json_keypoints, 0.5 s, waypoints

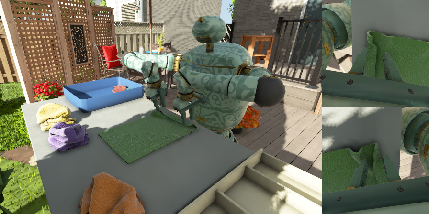R 412 -81 849, -25 5 -97, -96 -9 25, 34. L 406 110 851, -24 -6 -97, 97 -8 -24, 34. Base. Camera 975 620 1232, -58 -72 -39, -78 62 1
{"right": {"points": [442.4, -87.3, 964.9, 437.8, -78.6, 842.4, 385.9, -83.6, 855.8]}, "left": {"points": [435.8, 117.5, 967.1, 432.7, 108.1, 844.4, 380.2, 112.3, 857.4]}, "base": [0.0, 0.0, 0.000]}

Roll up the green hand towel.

{"right": {"points": [388.7, -64.7, 985.6, 414.9, -55.4, 865.7, 361.2, -59.4, 865.8]}, "left": {"points": [384.4, 95.1, 985.7, 411.0, 86.0, 865.9, 356.8, 89.0, 865.9]}, "base": [0.0, -0.1, 0.000]}
